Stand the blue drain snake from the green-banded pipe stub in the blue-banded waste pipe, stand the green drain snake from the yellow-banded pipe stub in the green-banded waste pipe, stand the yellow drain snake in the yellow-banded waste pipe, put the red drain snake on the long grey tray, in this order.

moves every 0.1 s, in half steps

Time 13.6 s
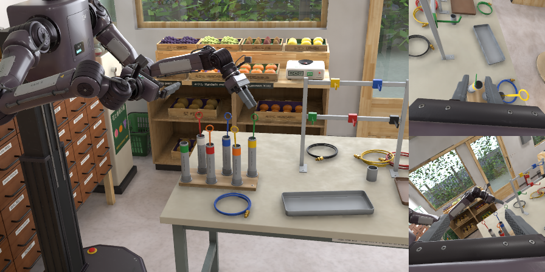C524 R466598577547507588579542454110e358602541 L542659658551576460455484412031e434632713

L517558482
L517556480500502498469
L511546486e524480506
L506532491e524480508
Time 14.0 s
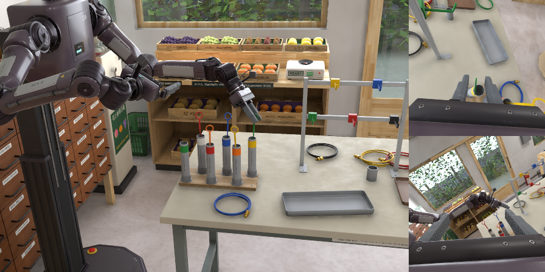C524 R467598577547507588579542454110e358602541 L546672653551576460455484412031e437629713

L504514499
hold
L496496503
hold
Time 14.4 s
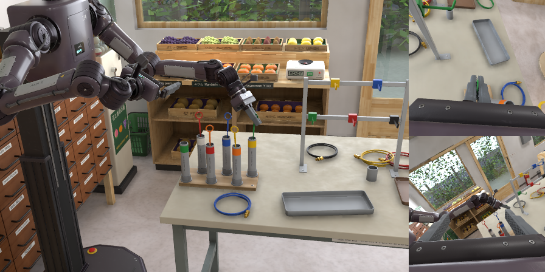C524 R466598577547507588579542454110e358602541 L547674653551576460455484412002e438628714

hold
hold
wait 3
L496496501
hold
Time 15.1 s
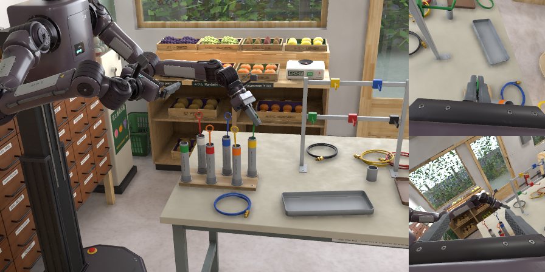C524 R467598577547507588579542454110e358602541 L547674652551576460455484412002e438628714

hold
L498498502500500500500
L498494502
L496472501502498498500
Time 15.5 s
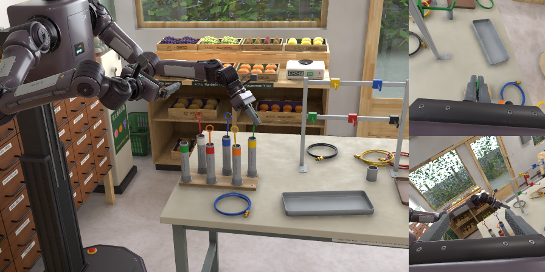C524 R467598577547507588579542454110e358602541 L547672652552576460455485412002e439628714

L494444499504498497500
L493420497507498497500
L495402497507498497500
L493396495507498497500e517480480
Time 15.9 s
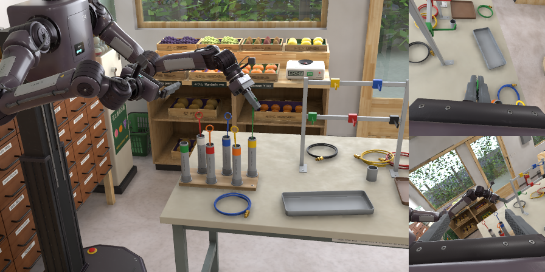C524 R466598577547506588579542455110e358602541 L546654651555576465456490411002e440627714

L493394493509496496500e517476474
L495394493509496496500e523470471
L491398494507496497500
L470410494506496497500
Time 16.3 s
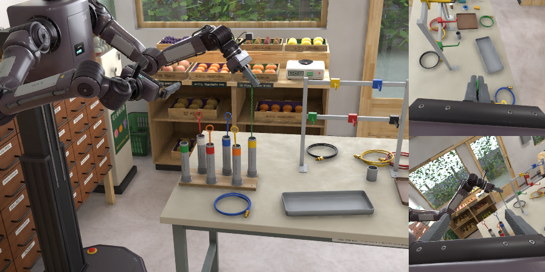C524 R467598577547507588579542454110e358602541 L544631649558576471459497409002e443623708

L446428494506498497500
L420464495504498499500
L399494495
L393510494
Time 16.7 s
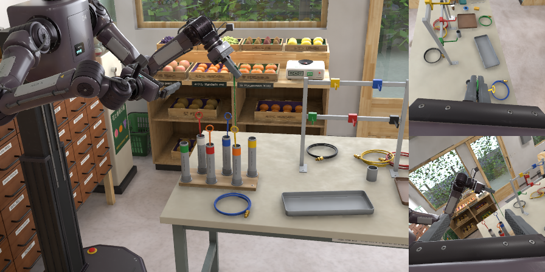C524 R466598577547507588579542455110e358602541 L526624647559576474460500408002e436629703

L393512496500498502500
L393512496
L393512494e435540502
L393512494e439536512
